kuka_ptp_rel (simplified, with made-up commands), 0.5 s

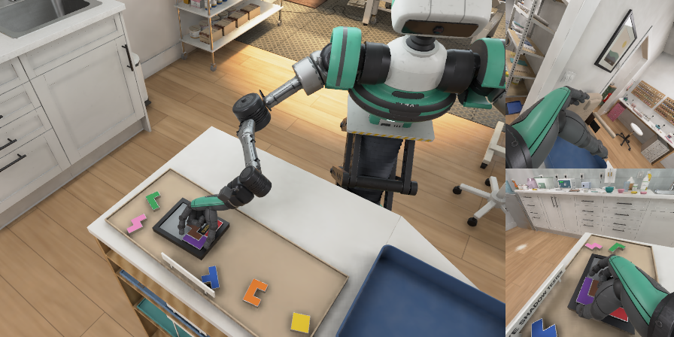R joints 44 55 -30 89 11 -96 133, 579 -531 39, 56 -22 -80, -36 -93 0, 43, tips 14 6 124, 15 84 125, 6 43 67, -10 42 59, -21 40 54. L joints 74 41 -25 130 32 -89 115, 517 129 429, 69 -67 -27, -72 -68 -14, 96, tips 15 12 123, 21 -106 124, 4 -106 125, -13 -107 122, -28 -104 102. Torso joints 234. Base. Camera 1082 -292 836, -69 -12 -71, -17 99 0

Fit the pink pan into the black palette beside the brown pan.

R: PTP_REL {A1 0.72, A2 0.11, A3 0.31, A4 0.37, A5 0.20, A6 -0.84, A7 -0.76}
R: GRIP(43.4)
R: SET_thumb({thumb_x 1.1, thumb_y 0.7, thumb_z 0.0})
R: SET_middle({middle_x 0.0, middle_y -0.1, middle_z 5.0})
R: SET_ring({ring_x 0.1, ring_y -0.1, ring_z 4.0})
R: SET_little({little_x -0.5, little_y 0.0, little_z 3.7})
